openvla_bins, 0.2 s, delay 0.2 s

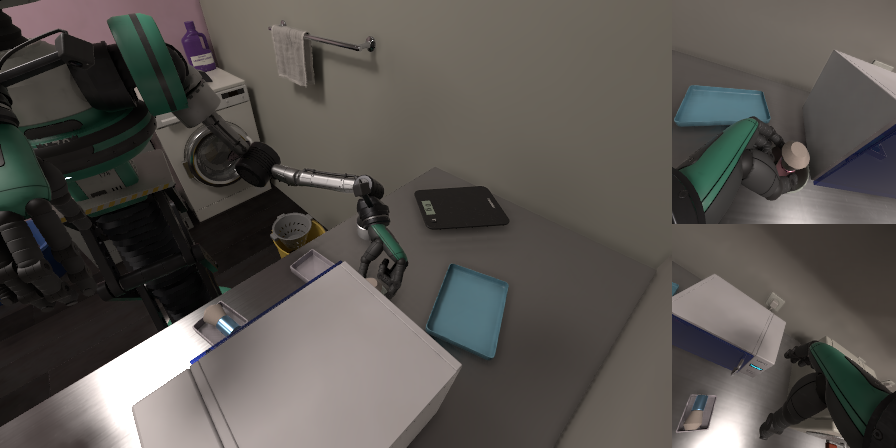R -284 30 332, 5 74 68, 52 56 -65, 96, tips 15 -12 123, 21 106 124, 4 106 125, -13 107 122, -28 104 102. L 76 135 610, -42 91 -4, -85 -38 35, 23, tips 13 -20 124, 16 -73 126, 6 -44 68, -10 -42 59, -22 -41 53. Camera 568, -6 -73 -68

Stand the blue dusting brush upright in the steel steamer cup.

128 128 128 128 128 128 255 128 128 128 128 128 128 128 128 128 128 128 128 128 128 128 130 123 128 128 128 128 62 128 128 128 128 128 128 128 128 129 128 128 129 128 128 129
